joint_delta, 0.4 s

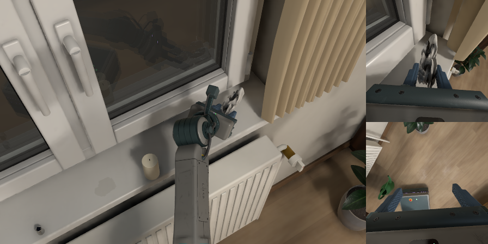R joints 48 0 68 0 -116 0, 725 -239 29, 0 0 -100, 0 -100 0, 110. L joints 43 27 60 -130 59 -36, 839 465 59, 77 -25 -58, -31 -95 1, 35. Torso joints 841. Camera 229 412 916, 53 15 -83, 25 -97 -2

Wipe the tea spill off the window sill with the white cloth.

L526473408509458431492
